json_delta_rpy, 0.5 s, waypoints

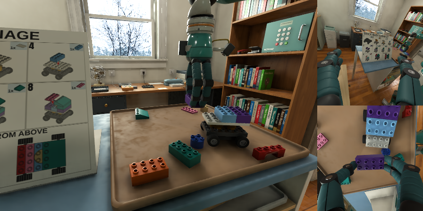R 366 -390 994, 2 0 -100, -74 67 -2, 58, tips 0 -38 145, 12 37 146, -12 38 146. L 421 456 1198, 58 -79 -19, -76 -61 22, 126, tips 0 75 145, 12 -74 147, -12 -74 147. Base. Head -45 17. Camera 174 -66 1081, 67 -68 -29, -71 -70 0

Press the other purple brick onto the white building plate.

{"right": {"position": {"x": -42.1, "y": -13.3, "z": 2.7}, "rotation": {"roll": -0.2, "pitch": 0.4, "yaw": -8.4}, "grip": 0.34, "thumb": {"thumb_x": 0.0, "thumb_y": 16.0, "thumb_z": -2.9}, "index": {"index_x": 0.0, "index_y": -13.7, "index_z": -2.0}, "middle": {"middle_x": 0.0, "middle_y": -12.1, "middle_z": -1.8}}, "left": {"position": {"x": 0.1, "y": 0.2, "z": 0.1}, "rotation": {"roll": 0.4, "pitch": 0.1, "yaw": -0.3}}}
